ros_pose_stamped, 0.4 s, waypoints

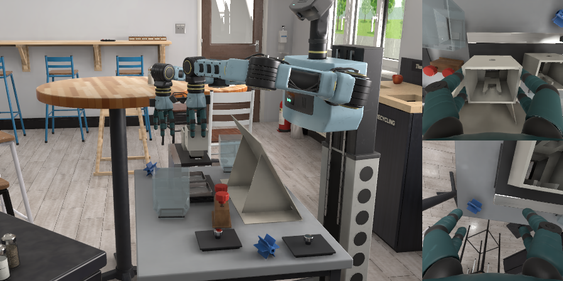R 518 -317 208, 0 0 -100, 0 100 0, 99, tips 19 -58 131, 19 58 131, -19 57 131, -19 -57 131. L 452 -111 248, -1 0 -100, -17 -99 0, 77, tips 19 46 131, 19 -48 132, -19 -48 131, -19 46 131. Base. Camera 925 1404 633, -32 -91 -26, -94 33 1
right_pose: {position: {x: 0.5184, y: -0.3165, z: 0.2082}, orientation: {x: -0.001, y: 1.000, z: -0.001, w: 0.001}}
right_gripper: {position: 0.0990}
right_thumb: {thumb_x: 0.0186, thumb_y: -0.0576, thumb_z: 0.1309}
right_index: {index_x: 0.0186, index_y: 0.0576, index_z: 0.1313}
right_middle: {middle_x: -0.0186, middle_y: 0.0569, middle_z: 0.1315}
right_ring: {ring_x: -0.0186, ring_y: -0.0571, ring_z: 0.1314}
left_pose: {position: {x: 0.4519, y: -0.1108, z: 0.2481}, orientation: {x: -0.996, y: 0.084, z: 0.003, w: 0.002}}
left_gripper: {position: 0.0775}
left_thumb: {thumb_x: 0.0185, thumb_y: 0.0459, thumb_z: 0.1309}
left_index: {index_x: 0.0186, index_y: -0.0478, index_z: 0.1315}
left_middle: {middle_x: -0.0186, middle_y: -0.0477, middle_z: 0.1313}
left_ring: {ring_x: -0.0186, ring_y: 0.0460, ring_z: 0.1314}
base: {forward: 0.0000, left: 0.0000, turn_left: 0.000}

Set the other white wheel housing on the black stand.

right_pose: {position: {x: 0.5185, y: -0.3164, z: 0.2082}, orientation: {x: -0.001, y: 1.000, z: -0.001, w: 0.001}}
right_gripper: {position: 0.0993}
right_thumb: {thumb_x: 0.0186, thumb_y: -0.0583, thumb_z: 0.1309}
right_index: {index_x: 0.0186, index_y: 0.0581, index_z: 0.1312}
right_middle: {middle_x: -0.0186, middle_y: 0.0573, middle_z: 0.1314}
right_ring: {ring_x: -0.0186, ring_y: -0.0581, ring_z: 0.1313}
left_pose: {position: {x: 0.4522, y: -0.1105, z: 0.2278}, orientation: {x: -0.996, y: 0.084, z: 0.007, w: 0.005}}
left_gripper: {position: 0.0623}
left_thumb: {thumb_x: 0.0185, thumb_y: 0.0239, thumb_z: 0.1289}
left_index: {index_x: 0.0186, index_y: -0.0119, index_z: 0.1265}
left_middle: {middle_x: -0.0186, middle_y: -0.0107, middle_z: 0.1263}
left_ring: {ring_x: -0.0186, ring_y: 0.0110, ring_z: 0.1264}
